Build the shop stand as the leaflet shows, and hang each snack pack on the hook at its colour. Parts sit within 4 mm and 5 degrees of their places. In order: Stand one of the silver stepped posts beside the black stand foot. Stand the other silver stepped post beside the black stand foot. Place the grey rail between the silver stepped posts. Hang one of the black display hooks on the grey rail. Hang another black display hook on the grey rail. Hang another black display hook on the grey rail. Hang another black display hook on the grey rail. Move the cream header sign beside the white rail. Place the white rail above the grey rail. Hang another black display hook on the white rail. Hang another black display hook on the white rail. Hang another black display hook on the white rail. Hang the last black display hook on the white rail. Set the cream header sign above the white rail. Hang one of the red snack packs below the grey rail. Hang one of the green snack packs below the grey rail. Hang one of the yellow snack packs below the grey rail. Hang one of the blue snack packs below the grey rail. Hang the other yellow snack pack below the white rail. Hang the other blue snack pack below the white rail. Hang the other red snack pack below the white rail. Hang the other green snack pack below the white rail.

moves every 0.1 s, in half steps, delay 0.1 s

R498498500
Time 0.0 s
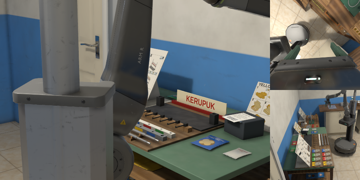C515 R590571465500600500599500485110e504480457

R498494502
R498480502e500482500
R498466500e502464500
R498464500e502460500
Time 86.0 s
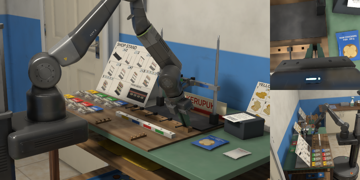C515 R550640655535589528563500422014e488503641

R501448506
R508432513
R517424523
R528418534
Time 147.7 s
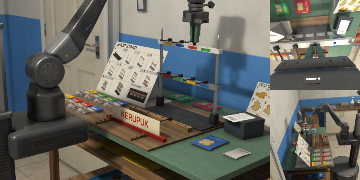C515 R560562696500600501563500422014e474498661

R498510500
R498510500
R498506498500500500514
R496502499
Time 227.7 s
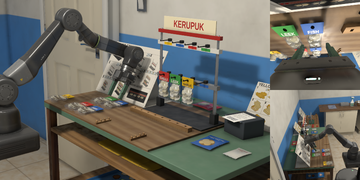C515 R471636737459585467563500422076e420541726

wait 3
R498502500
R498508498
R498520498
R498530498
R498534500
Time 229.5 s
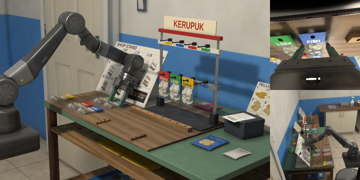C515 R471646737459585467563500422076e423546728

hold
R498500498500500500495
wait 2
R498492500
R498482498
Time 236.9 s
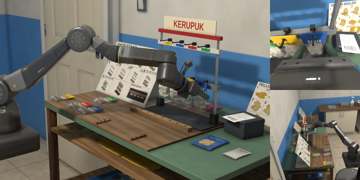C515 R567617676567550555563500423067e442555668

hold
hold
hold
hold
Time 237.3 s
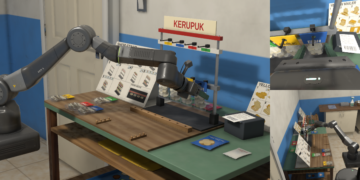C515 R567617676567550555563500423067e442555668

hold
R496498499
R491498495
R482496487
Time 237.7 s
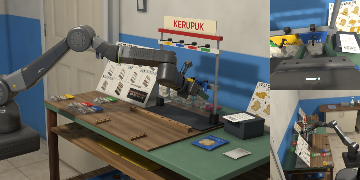C515 R567617676567550555563500423067e442555668

R467496475
R454496467500500500509
R444498470498500502500
R438502483495500505500
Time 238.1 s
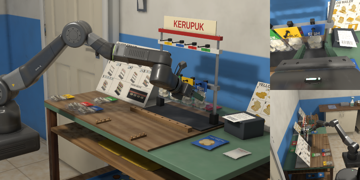C515 R557617670567551554563500422067e436547664

R428506508492500511500
R419508531488500516500
R413508548483500522500
R409510558481500524500
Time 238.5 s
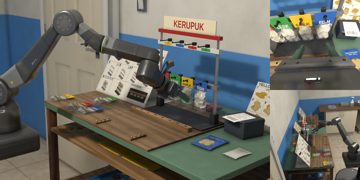C515 R543619674562560550563500422076e429539667

R409512560479500523500
R409512560481500524500
R407510560480500526500
R407510558480500526500
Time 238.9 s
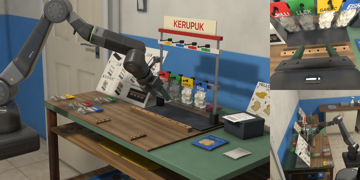C515 R523622686550577540563500422076e418527678

R407510560481500524500
R409510560481500524500
R409510560481498524500
R407510558480498526500
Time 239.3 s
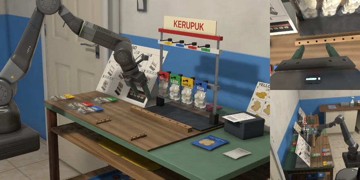C515 R503624699535589528563500422076e407520688

R407510558480500526500
R407508558481500524500
R407508558481500524500
R405508558481500524500
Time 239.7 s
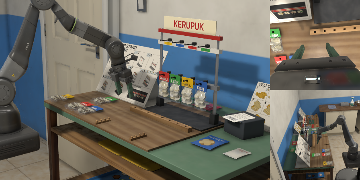C515 R481627713516598512563499422076e396516697

R407508558481500524500
R407506558483500524500
R407506556483500524500
R407506556483500524500
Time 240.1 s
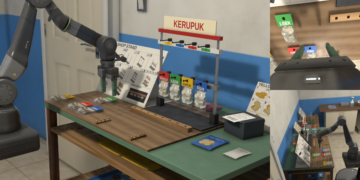C515 R461628726499600497563499422076e391515705

R407506558482500526500
R407506558482500526500
R407506558481500524500
R407506558481500524500
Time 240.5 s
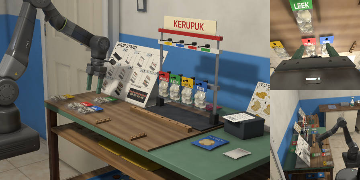C515 R443630737483597485563499422076e388515711

R407506558482500526500
R407506558482502526500
R407504558482502526500
R407504558484500526500
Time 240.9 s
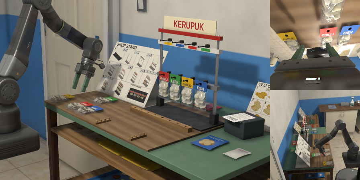C515 R423631749467589470563498422076e386518722

R411504558485500524500
R416504555485500522500
R431512543487500520500
R451516530492502515500
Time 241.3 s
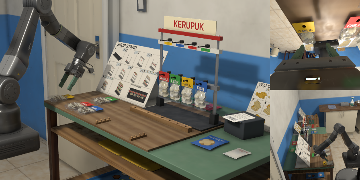C515 R404632761453578459564498423076e384524734

R473516517497502510500
R489512507
R498508500
R500502498500500500500
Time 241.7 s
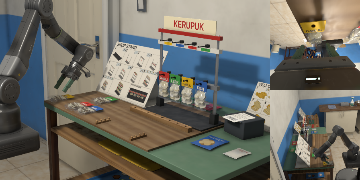C515 R399636765448574457563499422076e384528740

hold
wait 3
R501500496
hold
hold
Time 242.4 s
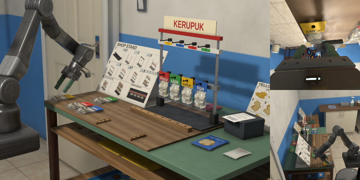C515 R400636764449574457563499422076e384528740

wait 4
R500504498
R500510498
R500520498
R500528498
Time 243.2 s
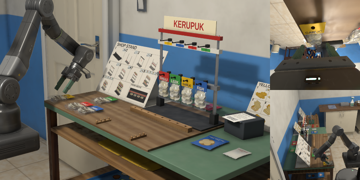C515 R400637764449574457563499422076e385529741

R500534498
R498532498
R498522498
R500512498
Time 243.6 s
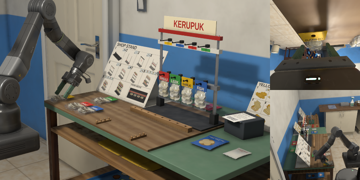C515 R400644764448574457563499422076e387532744

R500504498
hold
R498500498500500500484
hold
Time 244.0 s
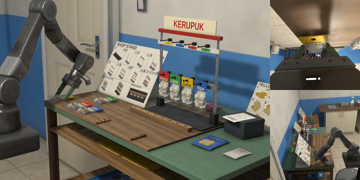C515 R400646764448574457563499422076e387533745

hold
R500498498
R500498498502500500495
hold
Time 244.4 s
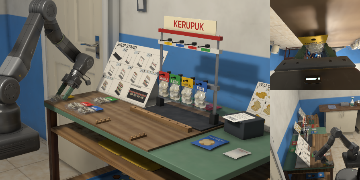C515 R400646764448574457563499422063e387532745

hold
R498490498
R500480498500500498500
R509466493503500496500
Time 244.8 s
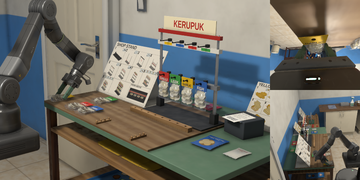C515 R400644764448574458563499422063e387532745

R522456487505500493500
R544452476510500487500
R563454466515500480500
R578456458519500476500
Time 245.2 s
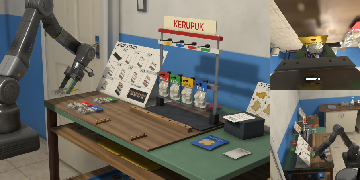C515 R409634760456582464563499422063e385524733

R585456457522500473500
R589458456522498473500
R589456456522498473500
R589456458522500471500
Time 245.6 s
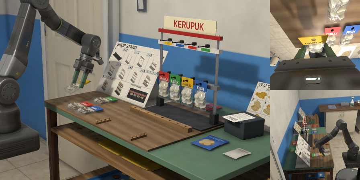C515 R426626752471593477563500422063e384517722

R589456458522500471500
R589454456522500471500
R589454456522500471500
R589454458522500471500
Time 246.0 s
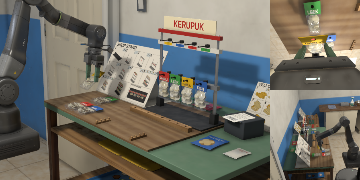C515 R446616742492599493563500422063e381512708

R588452460522500473500
R589452458522500473500
R589452458522500471500
R589452458522500471500
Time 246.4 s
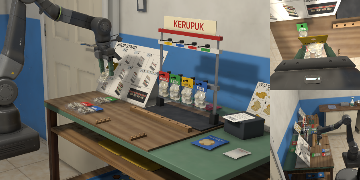C515 R468605732515598513563500422063e379509698

R589450458522500471500
R589448458522500471500
R587448457522500473500
R587450457522500473500
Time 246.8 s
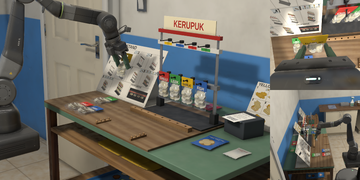C515 R488594723535589529563501422063e381509692

R587448457522500471500
R587446457522500471500
R584448459522500473500
R579454467519500476500
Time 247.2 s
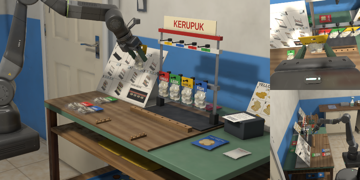C515 R507583714552574543563500423063e388511688

R570462477515500480500
R555474496510500485500
R541486512505502493500
R526494516
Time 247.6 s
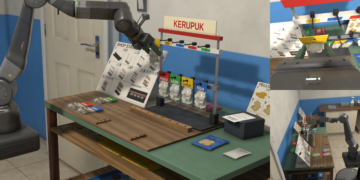C515 R521577712559565548563500422063e395514687

R512496514
R503496506
hold
hold
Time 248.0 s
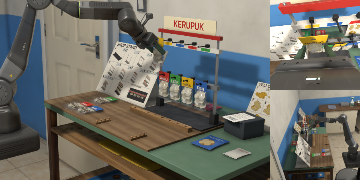C515 R523577713559565548563500422063e397515688

hold
hold
R496498501
R494498503
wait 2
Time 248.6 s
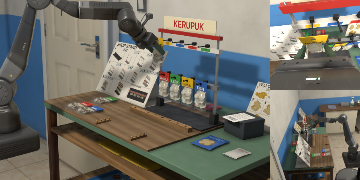C515 R522577714559565548563500422063e397515688

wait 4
R498498502
R501498504498500502500
R507500509497500504500
R510500514497500504500
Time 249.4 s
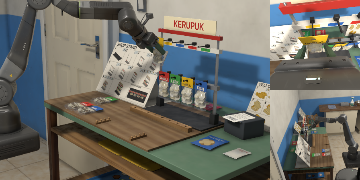C515 R523577715558566547563500422063e398515688

R516498516
R518498519
R518500519
R516500516502500498500
